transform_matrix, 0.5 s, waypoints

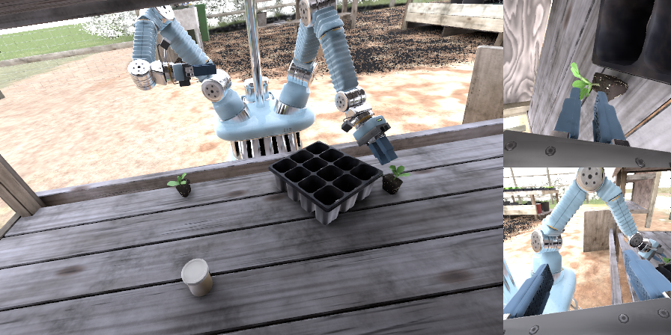R 324 -191 743, -15 99 -8, 98 16 15, 94. L 644 298 489, 77 24 -59, -54 -24 -81, 20. Camera 1190 -121 931, -81 2 -59, 11 99 -12
right matrix: -0.158 0.976 -0.147 0.324 0.058 0.158 0.986 -0.191 0.986 0.147 -0.082 0.743; gripper: 0.094
left matrix: 0.337 -0.539 0.772 0.644 -0.940 -0.238 0.244 0.298 0.053 -0.808 -0.587 0.489; gripper: 0.020

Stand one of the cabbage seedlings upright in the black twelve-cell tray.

right matrix: -0.159 0.976 -0.147 0.324 0.058 0.158 0.986 -0.191 0.986 0.148 -0.082 0.743
left matrix: 0.336 -0.538 0.773 0.661 -0.940 -0.239 0.242 0.303 0.054 -0.809 -0.586 0.475
